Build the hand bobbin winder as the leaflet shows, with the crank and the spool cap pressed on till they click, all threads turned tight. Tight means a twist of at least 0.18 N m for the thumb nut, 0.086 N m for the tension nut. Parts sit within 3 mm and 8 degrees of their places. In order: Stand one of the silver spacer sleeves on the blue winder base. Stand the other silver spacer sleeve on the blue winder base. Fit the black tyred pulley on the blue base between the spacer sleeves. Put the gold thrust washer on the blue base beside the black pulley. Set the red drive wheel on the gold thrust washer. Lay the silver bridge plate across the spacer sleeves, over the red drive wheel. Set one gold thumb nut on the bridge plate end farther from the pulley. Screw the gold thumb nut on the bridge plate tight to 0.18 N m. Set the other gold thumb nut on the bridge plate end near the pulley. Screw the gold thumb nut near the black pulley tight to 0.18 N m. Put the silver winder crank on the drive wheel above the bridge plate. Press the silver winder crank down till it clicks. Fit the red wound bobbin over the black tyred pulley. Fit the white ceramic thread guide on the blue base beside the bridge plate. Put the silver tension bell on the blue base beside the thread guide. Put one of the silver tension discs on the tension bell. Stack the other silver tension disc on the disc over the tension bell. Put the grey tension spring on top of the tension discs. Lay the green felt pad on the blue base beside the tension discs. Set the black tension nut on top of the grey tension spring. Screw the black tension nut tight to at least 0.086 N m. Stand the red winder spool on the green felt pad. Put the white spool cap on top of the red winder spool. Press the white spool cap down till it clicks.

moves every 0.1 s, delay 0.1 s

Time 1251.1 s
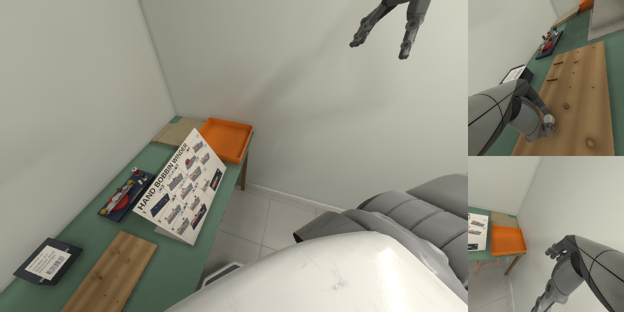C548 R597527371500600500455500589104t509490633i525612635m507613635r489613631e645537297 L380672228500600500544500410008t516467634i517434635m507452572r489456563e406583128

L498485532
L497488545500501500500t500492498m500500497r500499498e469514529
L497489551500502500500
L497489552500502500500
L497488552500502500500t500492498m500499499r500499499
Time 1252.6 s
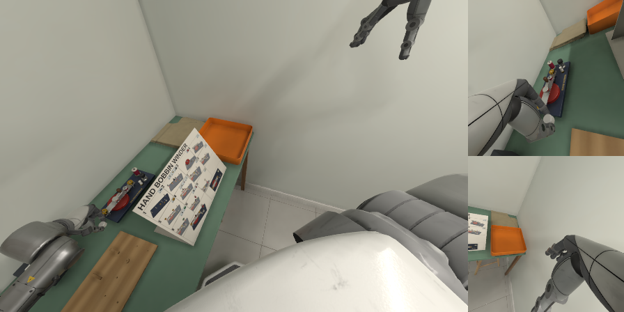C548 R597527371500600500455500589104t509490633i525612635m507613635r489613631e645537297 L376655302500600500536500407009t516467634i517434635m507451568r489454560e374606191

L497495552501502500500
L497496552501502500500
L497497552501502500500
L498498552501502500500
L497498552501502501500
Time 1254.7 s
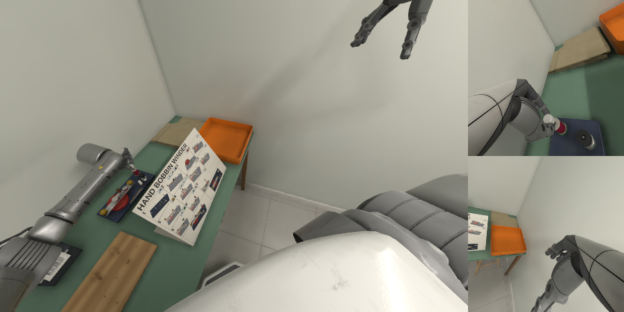C548 R598527370500600500455500589104t509490633i525612635m507613635r489613631e645537296 L372656372500600500528501404009t516467634i517434635m507451568r489454560e386602259

Lt500492498
Lt500492498
Lt500492498
Lt500492498
L500499499t500492498
L501501499t500492498
L501504499t500492498
L500505499t500492498
L499504499t500492498
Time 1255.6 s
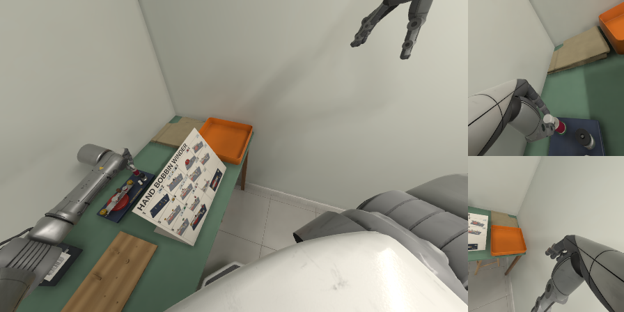C548 R598527370500600500455500589104t509490633i525612635m507613635r489613631e645537296 L372657372500600500528500404009t516467634i517434635m507451568r489454560e386603259

L499504499t500492498
L500504498t500492498
L500503498t500492498
L500502499t500492498
Lt500492498
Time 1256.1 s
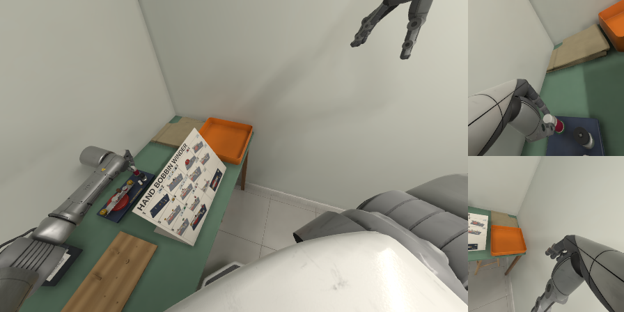C548 R598527370500600500455500589104t509490633i525612635m507613635r489613631e645537296 L372660372500600500528501404009t516467634i517434635m507451568r489454560e387604259

Lt500492498
L500499498t500492498
Lt500492498
Lt500496499i501504499
L500499499500501500500t500501500i500501500
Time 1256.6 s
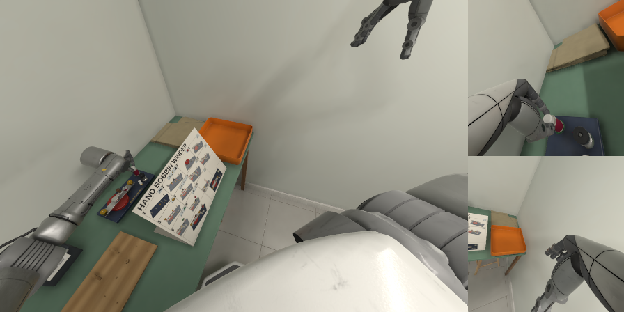C548 R598527370500600500455500589104t509490633i525612635m507613635r489613631e645537296 L372660372500600500528501404008t516467634i517434635m507451568r489454560e387604259

Li500499500
L499499499500500500500t500501500
Lt500501500i500499500
Lt500501500i500499500
L500496498t499504500i499496500
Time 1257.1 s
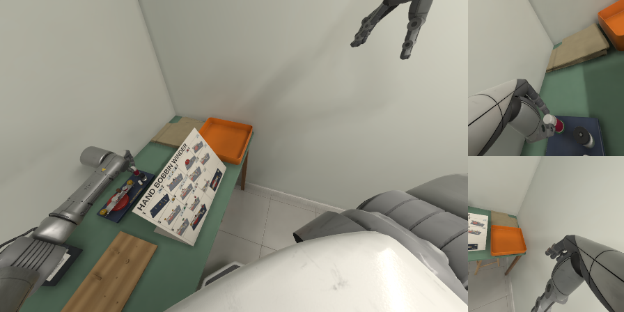C548 R598527370500600500455500589104t509490633i525612635m507613635r489613631e645537296 L372661372500600500528500404011t515469634i517432636m507451568r489454560e387604259

L500492498m500500501r500500501
L499490498t500502500i500496500m500500502r500502505
L498489498m500502507r500503507
L499491498m500501505r500503507e496493502
Lm500501507r500501506
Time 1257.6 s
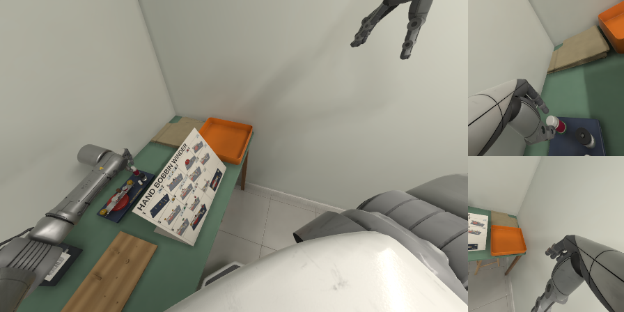C548 R598527370500600500455500589104t509490633i525612635m507613635r489613631e645537296 L372657371499600500528500404017t515472634i516427636m507452570r489456564e386603258

Lm500500506r500500504
Lm500500506
Lm500500502r500500501
L499499499t501497500i500504500m500500502r500500501
Lt501495500i500506500
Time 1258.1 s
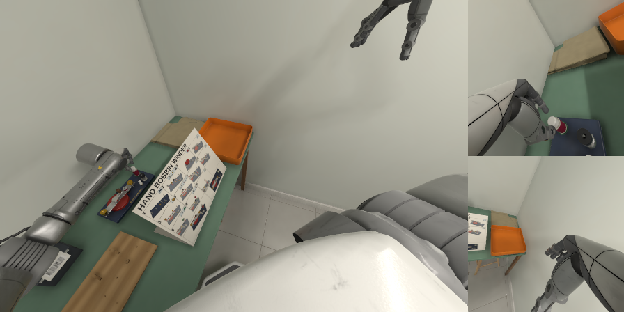C548 R598527370500600500455500589104t509490633i525612635m507613635r489613631e645538296 L372656371500600500528500404016t515472634i517427636m507453579r489457571e385602258

Li500506500
Lt500496500i500506500
Lt500497500i500506500
Lt501496500i501506500
Lt501496500i501507499
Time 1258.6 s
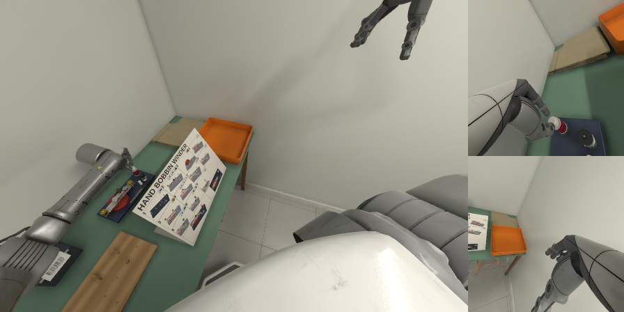C548 R598527370500600500455500589104t509490633i525612635m507613635r489613631e645538296 L371656371500600500528500404006t516466634i517435636m507453581r489457571e385602259

Lt501496500i501507499
L500500498t501496500
L500503498t500496500i500504500
L500505499t500496500i500502500
L500505499t500496500
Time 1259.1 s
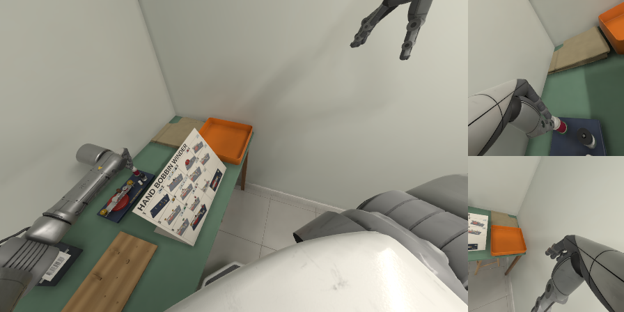C548 R598527370500600500455500589104t509490633i525612635m507613635r489613631e645537296 L371657371500600500528500404000t517460634i518444635m507453581r489457571e385602258

L500506498t501496500
L500508497t501495500
L499510497t501490497i502510497m500500498r500500499
L499512498t502479491i504521491m500500496r500500497
L499514498t504471487i506529486
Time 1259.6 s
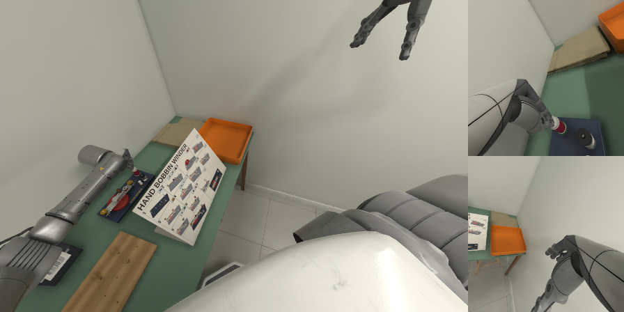C548 R597527371500600500455500589104t509490633i525612635m507613635r489613631e645537297 L371658372499600501528501404000t517457635i518445635m507453579r489457571e385602260

Lt502477490i504523489m500500496r500500497
L500511497t502482493i503516493m500500497r500500497
L500506497t501488496i501509497m500500497r500500497
L500500497t501491497i501506498r500499498
L500495497t501491497
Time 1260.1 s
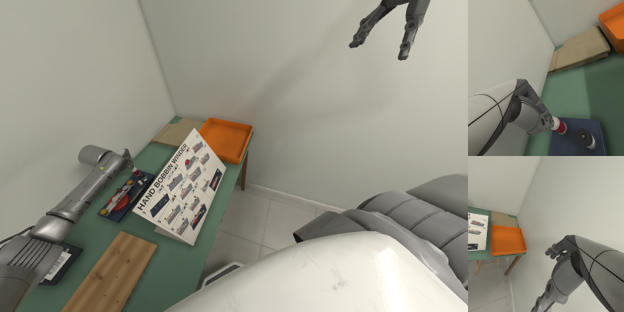C548 R597528371500600500455500589104t509490633i525612635m507613635r489613631e645537297 L371658372499600501528501404000t517458635i518447635m507453574r489457566e385602259

L500493497t501491497i501506498m500500501r500499501
L500494498t501490497
Lt501489497i501508497
Lt501488497i501509497
Lt501485495i502513495r500500499
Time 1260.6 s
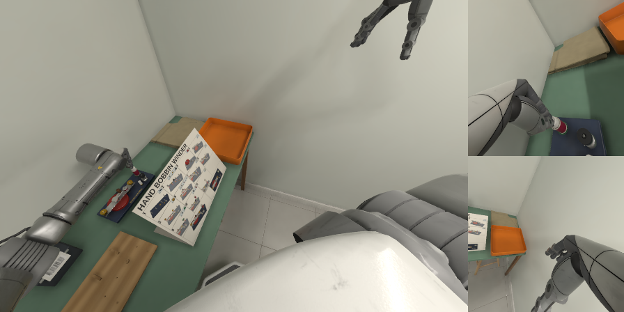C548 R598527370500600500455500589104t509490633i525612635m507613635r489613631e645538296 L371656371500600500528500404000t517457635i518446635m507453574r489455566e385602259

Lt501488496i502510496r500501500
Lt499500498i500498499m500500502r500501502
Lt498512500i499484501m500500505r500501505
Lt497517500i498480501m500500505r500500505
Li498483500
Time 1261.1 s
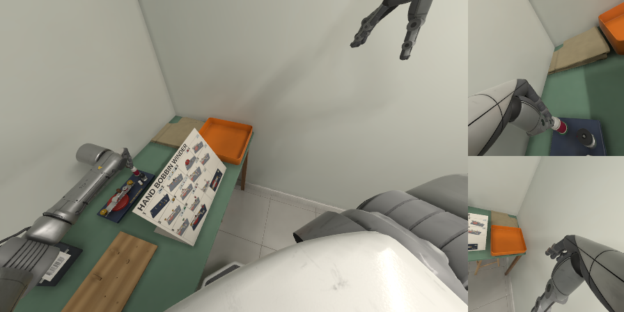C548 R598527370500600500455500589104t509490633i525612635m507613635r489613631e645537296 L371656371500600500528500404000t517459634i518441635m507453577r489457568e385602258

hold
hold
hold
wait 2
L500500499
L500503499
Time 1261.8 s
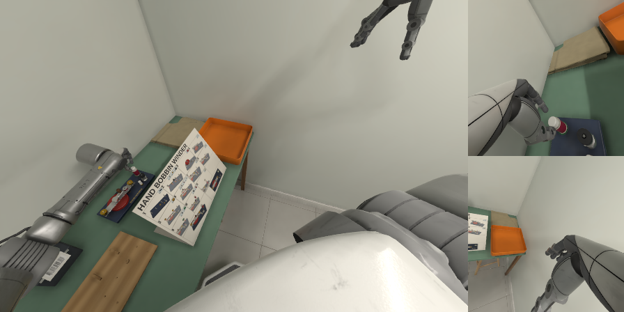C548 R598527370500600500455500589104t509490633i525612635m507613635r489613631e645537296 L371656371500600500528500404019t515474634i516425635m507453580r489456572e385602258

L500506498
L500508498
L499508498
L499506499t500499500
L499503499
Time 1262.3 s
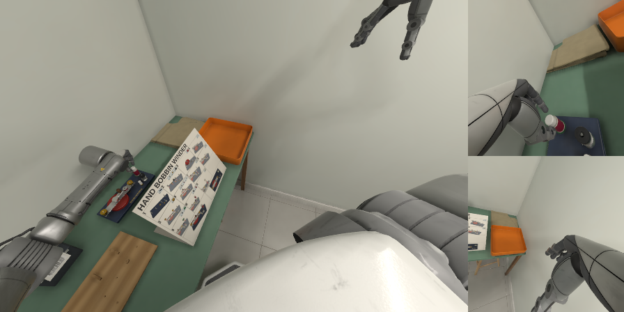C548 R598527370500600500455500589104t509490633i525612635m507613635r489613631e645537296 L371660371500600500528500404019t515474634i516425635m507453580r489456572e386603259

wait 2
L500499498t500498500
Lt501494500i500503500
hold
Lt501495500i500504500
Lt501495500i500504500
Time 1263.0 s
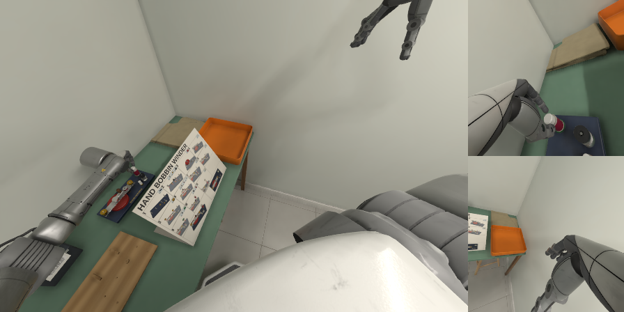C548 R598527370500600500455500589104t509490633i525612635m507613635r489613631e645537296 L371661371500600500528500404012t515468634i516426635m507453580r489456572e387603259

L500499499t500500499i500504500
Lt500501499i500504500
Li500504500
L500497499t500501500i501505500
L500495499t500498500i500502499
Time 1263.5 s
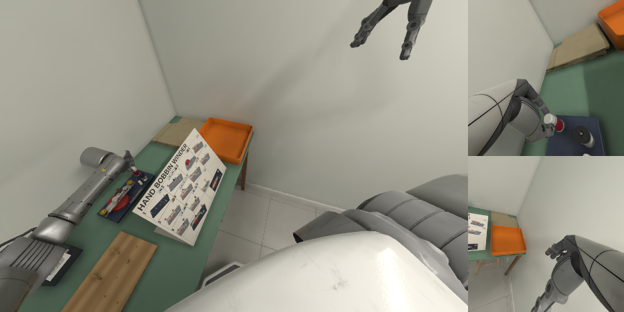C548 R598527370500600500455500589104t509490633i525612635m507613635r489613631e645537296 L371661371500600500528500404010t515468634i516431635m507453580r489456572e387603259

Lt501494499i501506498m500500499r500500498
Lt501489498i501510497m500500496r500500497
Lt501489497r500500497
Lt501490497i502510497m500500496r500500497
Lt500492498i501508498
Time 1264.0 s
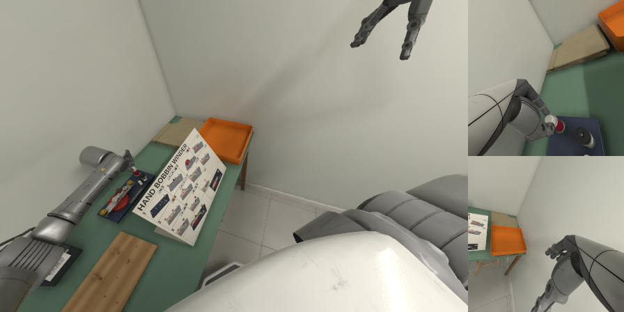C548 R598527370500600500455500589104t509490633i525612635m507613635r489613631e645538296 L372660372500600500528500404007t516466634i517434635m507453577r489456569e386603259

Lt500498499i500503499m500500501r500500501
Lt500501500i500499500
Lt500501500i500499500m500500502
Lt500501500i500499500
Lt500501500i500499500
L500498498t500503500i500497500
L500494498t499507500i499492500m500500501r500500501
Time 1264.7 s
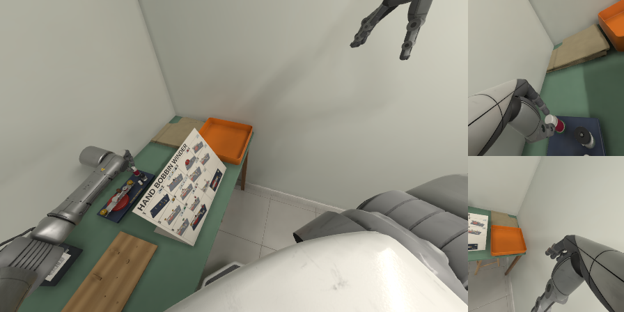C548 R598527370500600500455500589104t509490633i525612635m507613635r489613631e645537296 L372660371500600500528500404011t515469634i517431635m507453577r489456569e386603259

L499488498i499492500m500500502r500500502
L500480496
L501475490m499500502
L501478473t500501500
L501484455
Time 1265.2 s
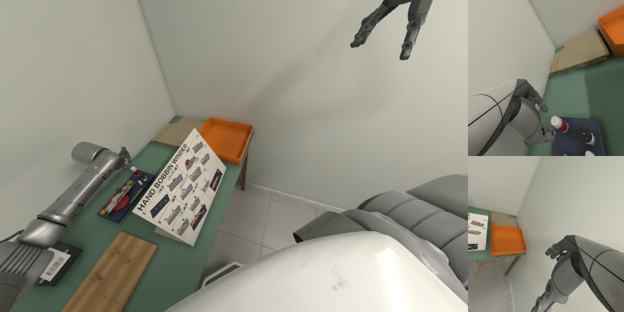C548 R598527370500600500455500589104t509490633i525612635m507613635r489613631e645537296 L372651368499600501528501404021t514475634i516423635m507453580r489456571e383602256

L502488446499500499500e478504452
L502490444
L502495444
L503500445
L503502449
